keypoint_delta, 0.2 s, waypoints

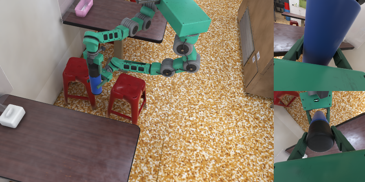R -185 1046 976, 0 100 0, 89 0 -45, 71. L -203 1161 952, -57 0 -82, -82 -1 57, 74. Base. Camera 1319, 6 79 62, 100 -8 0

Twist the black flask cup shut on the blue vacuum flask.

R500500499532500526467500475 L495500504518499482508497502 B500500500
